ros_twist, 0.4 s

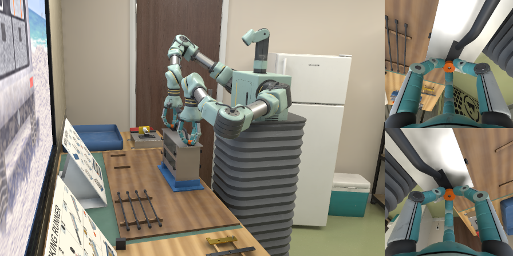R 409 -140 232, 0 0 -100, 54 -84 0, 19, tips 0 -16 146, 16 9 146, -15 9 146. L 406 153 232, 0 -1 -100, -60 -80 1, 19, tips 0 18 147, 15 -8 146, -15 -8 146. Base. Camera 814 1435 611, -30 -93 -23, -95 30 4

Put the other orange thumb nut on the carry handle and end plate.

right_twist: {linear: {x: 0.000, y: 0.002, z: 0.000}, angular: {x: 0.00, y: 0.00, z: 0.00}}
right_gripper: {position: 0.024}
right_thumb: {thumb_x: -0.003, thumb_y: -0.026, thumb_z: 0.007}
right_index: {index_x: 0.035, index_y: 0.018, index_z: 0.013}
right_middle: {middle_x: -0.034, middle_y: 0.017, middle_z: 0.012}
left_twist: {linear: {x: -0.001, y: -0.001, z: 0.000}, angular: {x: 0.00, y: 0.00, z: 0.00}}
left_gripper: {position: 0.024}
left_thumb: {thumb_x: 0.000, thumb_y: 0.031, thumb_z: 0.010}
left_index: {index_x: 0.030, index_y: -0.021, index_z: 0.013}
left_middle: {middle_x: -0.033, middle_y: -0.020, middle_z: 0.014}
cmd_vel: {linear: {x: 0.000, y: 0.000}, angular: {z: 0.000}}
